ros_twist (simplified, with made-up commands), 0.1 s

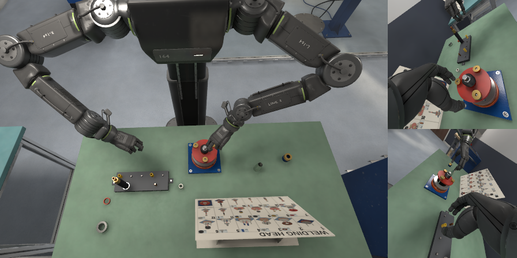R 342 -221 204, 0 0 -100, 26 97 0, 37, tips 12 15 105, 20 64 105, 5 64 106, -9 34 55, -18 33 50. L 330 118 181, 3 -1 -100, -61 79 -2, 50, tips 13 -8 105, 20 -70 105, 5 -70 105, -8 -34 55, -18 -33 50. Base. Camera 651 36 936, -46 -1 -89, 2 100 -2

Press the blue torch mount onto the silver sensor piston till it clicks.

right_twist: {linear: {x: -0.002, y: 0.005, z: 0.002}, angular: {x: 0.00, y: 0.00, z: 0.00}}
right_gripper: {position: 0.037}
right_thumb: {thumb_x: 0.000, thumb_y: 0.000, thumb_z: 0.000}
right_index: {index_x: 0.000, index_y: 0.000, index_z: 0.000}
right_middle: {middle_x: 0.000, middle_y: 0.000, middle_z: 0.000}
right_ring: {ring_x: 0.000, ring_y: 0.000, ring_z: 0.000}
right_little: {little_x: 0.000, little_y: 0.000, little_z: 0.000}
left_twist: {linear: {x: 0.015, y: 0.266, z: -0.001}, angular: {x: 0.03, y: 0.03, z: -0.18}}
left_gripper: {position: 0.050}
left_thumb: {thumb_x: 0.000, thumb_y: 0.000, thumb_z: 0.000}
left_index: {index_x: 0.000, index_y: 0.000, index_z: 0.000}
left_middle: {middle_x: 0.000, middle_y: 0.000, middle_z: 0.000}
left_ring: {ring_x: 0.000, ring_y: 0.000, ring_z: 0.000}
left_little: {little_x: 0.000, little_y: 0.000, little_z: 0.000}
cmd_vel: {linear: {x: 0.000, y: 0.000}, angular: {z: 0.00}}
